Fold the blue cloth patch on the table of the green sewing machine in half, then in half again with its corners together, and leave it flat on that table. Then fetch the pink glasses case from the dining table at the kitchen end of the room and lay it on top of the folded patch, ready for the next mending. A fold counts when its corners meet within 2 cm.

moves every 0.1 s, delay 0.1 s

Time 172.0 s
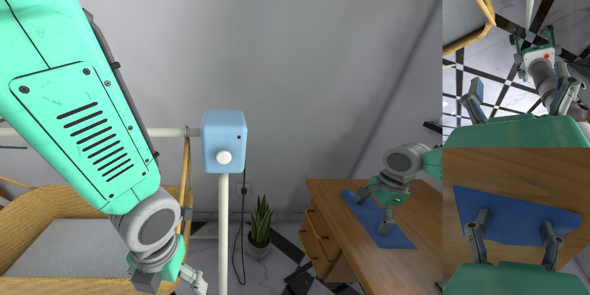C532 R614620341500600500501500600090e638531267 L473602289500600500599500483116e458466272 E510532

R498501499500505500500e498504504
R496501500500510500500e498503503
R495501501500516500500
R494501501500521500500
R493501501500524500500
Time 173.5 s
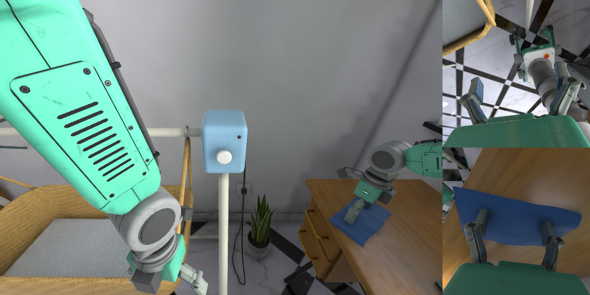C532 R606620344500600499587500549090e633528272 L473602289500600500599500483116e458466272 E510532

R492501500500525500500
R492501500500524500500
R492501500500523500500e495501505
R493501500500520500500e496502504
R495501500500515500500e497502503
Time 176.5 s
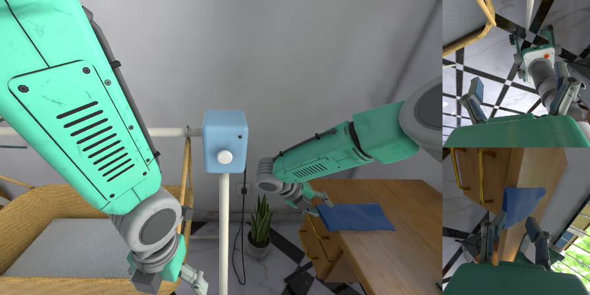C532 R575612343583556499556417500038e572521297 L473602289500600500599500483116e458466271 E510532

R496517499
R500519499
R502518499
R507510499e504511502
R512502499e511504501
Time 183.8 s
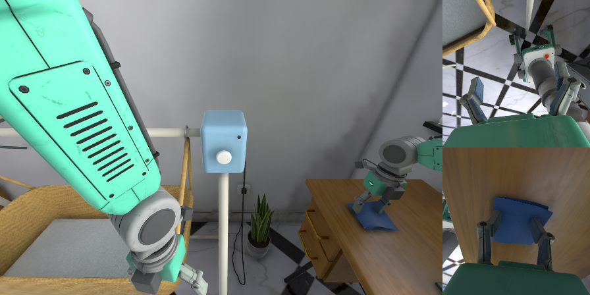C532 R615618346500600500600500499054e633527271 L473602289500600500599500483116e458466271 E510532

R499490497
R499480496
R499468495
R499462494
R499465495e504488491
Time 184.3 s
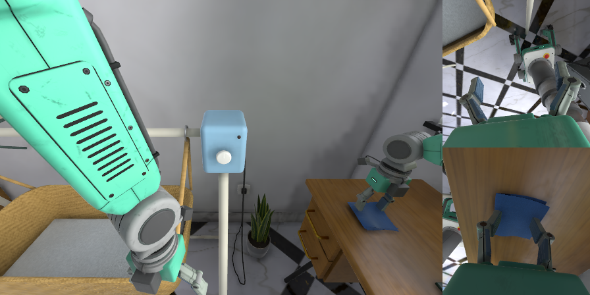C532 R615611344500600500600500499054e634523269 L473602289500600500599500483116e457466271 E510532

R499475496
R499487498
hold
hold
R499498499
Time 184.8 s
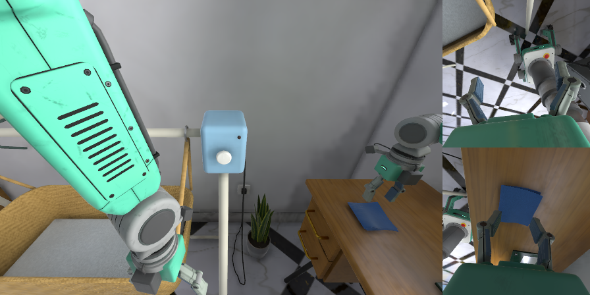C532 R615601343500600500600500499054e635518266 L473602289500600500599500483116e458466272 E510532

R498497498500500500504
R494494492500501500500
R489490484500502500511
R482484474500503500500
R477480467500503500509e509487481
R474478463500503500500e510487478
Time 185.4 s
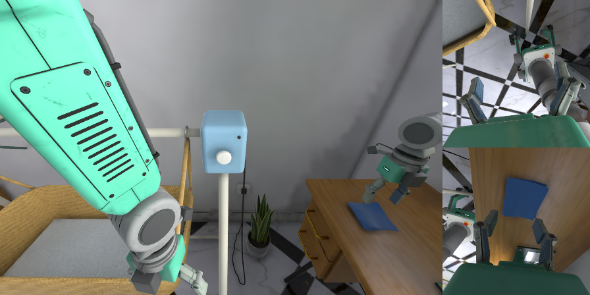C532 R611598337500600500600500497065e637515262 L473602289500600500599500483116e458466272 E510532

R474478461500504500507e508487479
R473477460499504500500e507487480
R473477460499504500508e506488481
R472477460499504500500e504488482
R473478460499504500506e503489482
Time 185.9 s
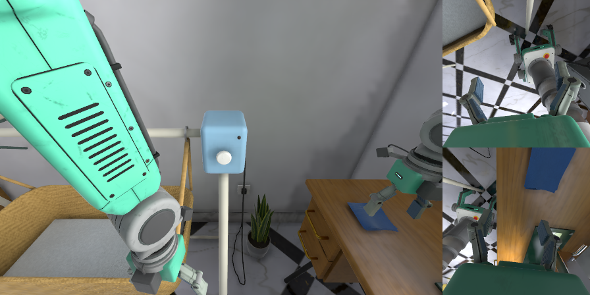C532 R597587318500600500600500490087e642508250 L473603289500600500599500483116e458467272 E510532

R474479462499504500500e502489484
R477481466499504500503e501490487
R482484474499503500500e500492491
R487488482e500495494
R492493490500501500500
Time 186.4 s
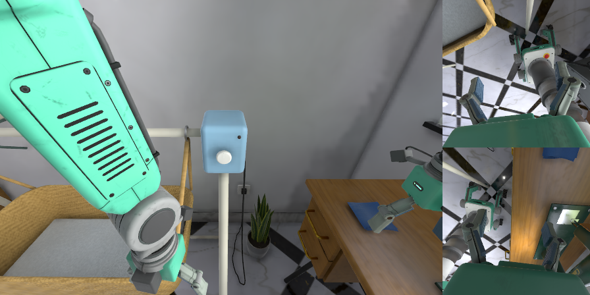C532 R586578300500600500599500484095e643501242 L473602289500600500599500483116e458466272 E510532

hold
hold
hold
hold
E498499
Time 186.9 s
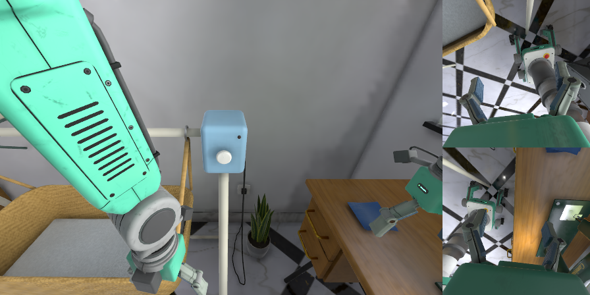C532 R584576298500600500598500483095e643501241 L473602289500600500599500483116e458466272 E510532

E486489
E468475
E457466
E464472
hold
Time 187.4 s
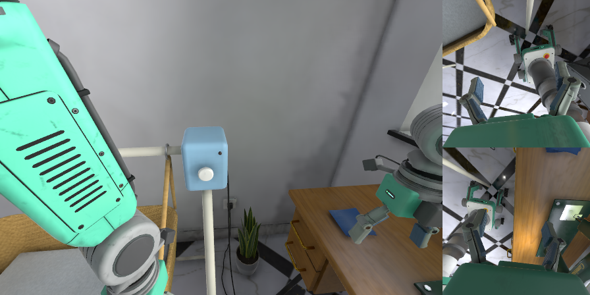C527 R575579307500600500600500495095e640503258 L466604285500600500600500495116e452469266 E503526

hold
hold
hold
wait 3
B493501502
B481503507
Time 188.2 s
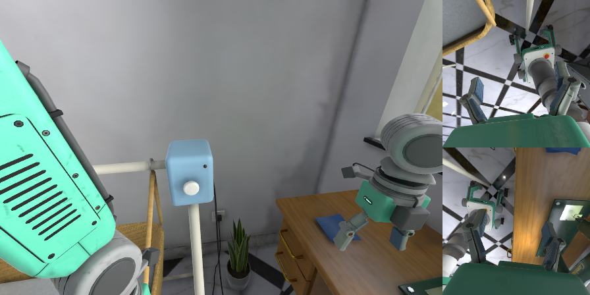C525 R571580311500600500600500500095e638504265 L463605283500600500600500500116e451469263 E500524

R499497497500500500500 B466505512
B454506516
B445507519
R498498498 B440508521
B438508522
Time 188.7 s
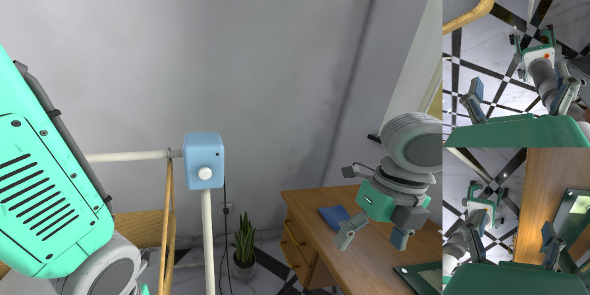C525 R570579310500600500600500500095e638503264 L463605283500600500600500500116e450469263 E500524

B441507521
B449506518
B460505514
B473504509
R500500502 B487502505
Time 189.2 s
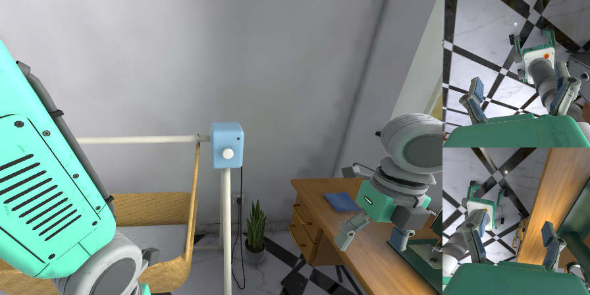C524 R571579311500600500600500500095e639504266 L463605283500600500600500500116e451470264 E500524

B498502505
B503504510
B503508518
B502513527
B503517535
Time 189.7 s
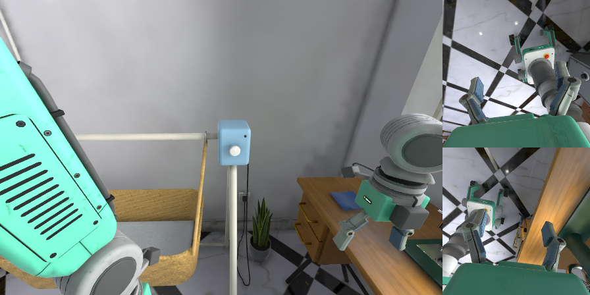C525 R570580311500600500600500500095e637504265 L463605283499600500600501500116e449470263 E500524

B503520543
B504523551
B504525558
B505528563
B504530569
